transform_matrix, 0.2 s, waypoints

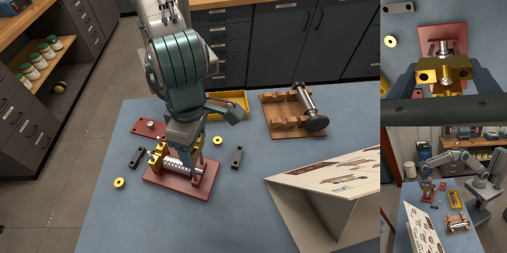R 698 -74 162, 1 -1 -100, 76 -65 1, 72. Camera 947 -120 548, -62 11 -77, 32 94 -12
matrix: 0.652 0.758 0.009 0.698 0.758 -0.652 -0.010 -0.074 -0.002 0.013 -1.000 0.162; gripper: 0.072

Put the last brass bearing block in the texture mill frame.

matrix: 0.645 0.764 0.004 0.697 0.764 -0.645 -0.013 -0.075 -0.008 0.011 -1.000 0.155; gripper: 0.062
